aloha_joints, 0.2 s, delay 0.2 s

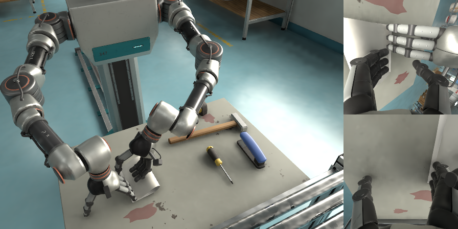R joints 80 24 -90 47 -95 81 108, 704 -226 17, 0 -1 -100, -9 100 -1, 126, tips 0 -76 145, 23 75 146, 0 75 146, -23 75 146. L joints 77 5 -94 53 -68 48 -49, 651 -147 66, 8 -64 -77, 9 -76 64, 53, tips 0 36 145, 23 -34 147, 0 -35 147, -23 -35 147. Torso joints 561. Base. Camera 1218 -192 762, -72 27 -64, 38 92 -4
[1.349, 0.094, -1.641, 0.920, -1.181, 0.830, -0.853, 0.42, 0.000, 0.036, 0.145, 0.023, -0.034, 0.147, 0.000, -0.035, 0.147, -0.023, -0.035, 0.147, 1.394, 0.415, -1.573, 0.816, -1.651, 1.411, 1.890, 1.00, 0.000, -0.076, 0.145, 0.023, 0.075, 0.146, 0.000, 0.075, 0.146, -0.023, 0.075, 0.146, 0.561, 0.000, 0.000, 0.000]

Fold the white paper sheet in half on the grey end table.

[1.377, 0.121, -1.625, 0.951, -1.165, 0.875, -0.867, 0.42, 0.000, 0.035, 0.145, 0.023, -0.034, 0.147, 0.000, -0.034, 0.146, -0.023, -0.034, 0.146, 1.394, 0.408, -1.581, 0.812, -1.661, 1.410, 1.895, 1.00, 0.000, -0.075, 0.145, 0.023, 0.075, 0.146, 0.000, 0.074, 0.146, -0.023, 0.074, 0.147, 0.560, 0.000, 0.000, 0.000]
